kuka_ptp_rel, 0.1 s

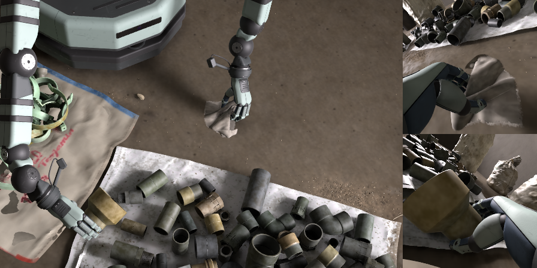R joints 60 32 57 16 -29 -35 -46, 656 -344 41, 23 40 -89, 92 19 33, 61, tips 13 5 105, 17 78 105, 3 78 105, -10 71 102. L joints 96 28 20 96 -12 24 -26, 517 160 19, -1 -38 -93, -100 0 1, 32, tips 13 -16 104, 17 -60 105, 4 -61 105, -10 -61 102. Torso joints 8. Camera 1270 -481 1555, -41 30 -86, 49 87 7

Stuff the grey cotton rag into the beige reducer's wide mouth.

R: PTP_REL {A1 -0.36, A2 0.61, A3 1.74, A4 0.71, A5 0.12, A6 -1.41, A7 0.56}
R: GRIP(46.0)
L: GRIP(23.5)
L: SET_thumb({thumb_x 0.0, thumb_y -1.1, thumb_z 0.0})
L: SET_index({index_x 0.0, index_y 2.0, index_z 0.0})
L: SET_middle({middle_x 0.0, middle_y 1.5, middle_z 0.0})
L: SET_ring({ring_x 0.0, ring_y 1.5, ring_z 0.0})
